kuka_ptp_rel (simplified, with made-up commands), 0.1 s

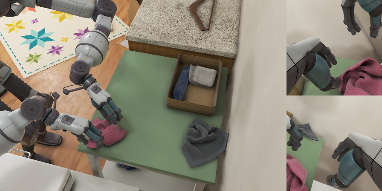R joints 37 56 -11 133 -164 70 -128, 669 -341 129, 41 -5 -91, 90 -13 41, 55, tips 21 21 153, 30 96 154, 6 96 154. L joints 95 25 -92 115 -4 -62 81, 696 -186 81, 49 -28 -82, -72 41 -57, 42, tips 22 -27 153, 30 -89 155, 6 -89 154. Torso joints 407. Camera 1004 -855 1079, -16 63 -76, 97 23 -1

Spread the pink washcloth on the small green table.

R: GRIP(54.8)
L: PTP_REL {A1 -0.70, A2 -0.22, A3 -0.07, A4 -0.59, A5 -0.79, A6 0.34, A7 0.13}
L: GRIP(42.5)
